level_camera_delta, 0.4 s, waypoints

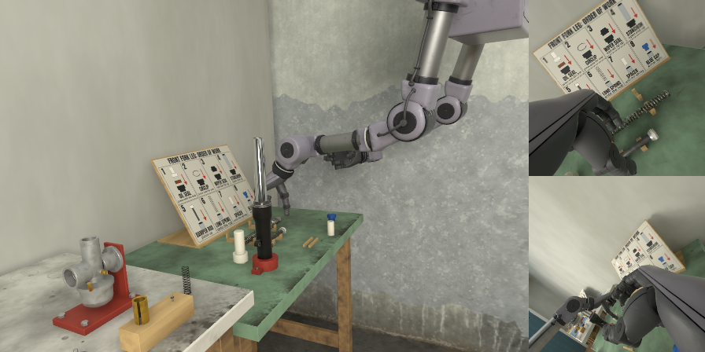R 253 186 1338, -29 0 -96, -96 0 29, 44, tips 15 17 124, 23 76 126, 5 76 125, -11 40 66, -27 37 60. L 9 318 1146, 8 100 5, 86 -4 -51, 53, tips 15 -2 124, 23 -70 125, 5 -70 125, -11 -40 66, -27 -37 60. Base. Camera 415, -1 18 98, 100 6 0

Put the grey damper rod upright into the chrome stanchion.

R500500500500500500501t500499500i500500500m500500501r500500500l500500499 L500531492494494509483t500482500i500500500m500500500r500500500l500500500
